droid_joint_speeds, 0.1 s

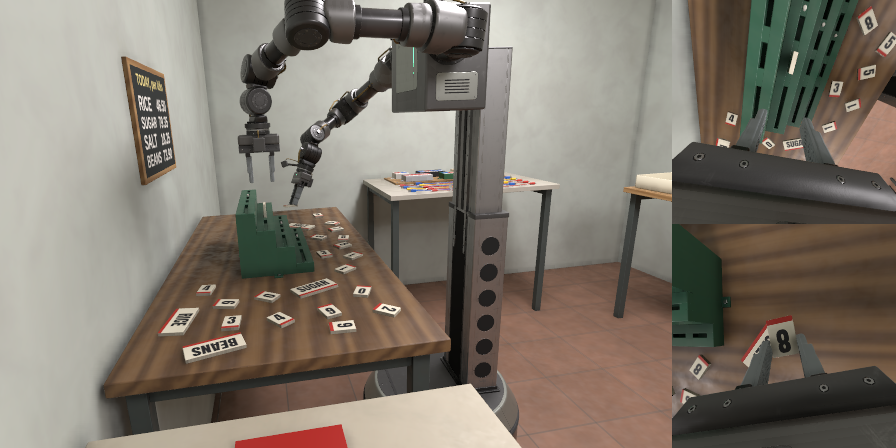R joints 44 57 -79 99 -35 -26 -83, 493 -339 92, 38 22 -90, 24 -96 -13, 35. L joints 96 8 -118 76 -65 12 -108, 586 111 257, 0 -1 -100, -100 -5 0, 47. Torso joints 920. Base. Camera 520 1291 419, -11 -96 -25, -99 13 -4

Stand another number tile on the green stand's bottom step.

[-0.17, -0.12, 0.23, 0.39, -0.09, -0.56, 1.58, 0.76, 0.00, 0.00, 0.00, 0.01, 0.00, -0.01, 0.01, 0.57, 0.002, 0.000, 0.000, 0.00]
